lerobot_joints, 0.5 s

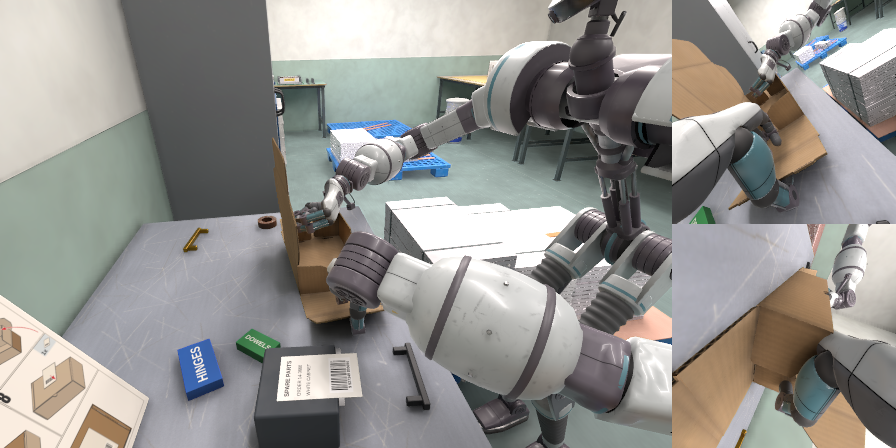R joints 31 64 -17 123 45 -15 -66, 706 -304 62, 95 -9 -29, 10 100 0, 0, tips 24 46 133, 28 64 136, 9 56 79. L joints 85 40 -59 99 99 -67 -51, 679 33 18, -2 -17 -99, 9 98 -17, 29, tips 24 -24 134, 24 -92 135, 9 -55 93. Torso joints 375. Base. Camera 892 564 496, -30 -84 -44, -94 34 -2
{"right_j1.pos": 31.2, "right_j2.pos": 63.6, "right_j3.pos": -16.7, "right_j4.pos": 122.7, "right_j5.pos": 45.5, "right_j6.pos": -15.2, "right_j7.pos": -65.7, "right_grip.pos": 0, "right_thumb_x.pos": 24.5, "right_thumb_y.pos": 45.6, "right_thumb_z.pos": 133.1, "right_index_x.pos": 28.2, "right_index_y.pos": 63.5, "right_index_z.pos": 135.7, "right_middle_x.pos": 8.7, "right_middle_y.pos": 56.1, "right_middle_z.pos": 78.9, "left_j1.pos": 85.1, "left_j2.pos": 39.7, "left_j3.pos": -59.1, "left_j4.pos": 98.7, "left_j5.pos": 98.7, "left_j6.pos": -67.1, "left_j7.pos": -50.6, "left_grip.pos": 24, "left_thumb_x.pos": 23.9, "left_thumb_y.pos": -23.8, "left_thumb_z.pos": 133.5, "left_index_x.pos": 24.5, "left_index_y.pos": -92.0, "left_index_z.pos": 134.9, "left_middle_x.pos": 8.8, "left_middle_y.pos": -54.5, "left_middle_z.pos": 93.3, "t1.pos": 375.1, "forward.pos": 0.0, "left.pos": 0.0, "turn_left.pos": 0.0}

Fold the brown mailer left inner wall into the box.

{"right_j1.pos": 30.2, "right_j2.pos": 62.7, "right_j3.pos": -16.5, "right_j4.pos": 122.2, "right_j5.pos": 44.1, "right_j6.pos": -13.6, "right_j7.pos": -66.5, "right_grip.pos": 0, "right_thumb_x.pos": 26.5, "right_thumb_y.pos": 62.9, "right_thumb_z.pos": 123.6, "right_index_x.pos": 31.9, "right_index_y.pos": 46.0, "right_index_z.pos": 122.1, "right_middle_x.pos": 8.7, "right_middle_y.pos": 56.2, "right_middle_z.pos": 79.0, "left_j1.pos": 94.2, "left_j2.pos": 33.2, "left_j3.pos": -64.9, "left_j4.pos": 102.6, "left_j5.pos": 89.9, "left_j6.pos": -72.5, "left_j7.pos": -34.2, "left_grip.pos": 24, "left_thumb_x.pos": 24.0, "left_thumb_y.pos": -23.9, "left_thumb_z.pos": 133.7, "left_index_x.pos": 24.5, "left_index_y.pos": -91.7, "left_index_z.pos": 135.3, "left_middle_x.pos": 8.8, "left_middle_y.pos": -54.5, "left_middle_z.pos": 93.4, "t1.pos": 376.3, "forward.pos": 0.0, "left.pos": 0.1, "turn_left.pos": 0.0}
